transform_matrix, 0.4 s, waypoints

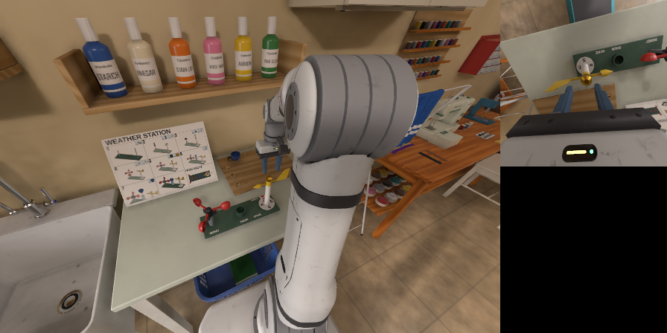R 452 -139 212, -1 0 -100, 7 100 0, 41. Base. Camera 2 120 660, 71 -27 -65, -36 -93 0
matrix: -0.997 0.074 -0.012 0.452 0.074 0.997 0.002 -0.139 0.013 0.001 -1.000 0.212; gripper: 0.041
base: 0.000 0.000 0.000

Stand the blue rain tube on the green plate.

matrix: -0.937 -0.338 -0.093 0.497 -0.336 0.941 -0.037 -0.186 0.100 -0.004 -0.995 0.224; gripper: 0.049
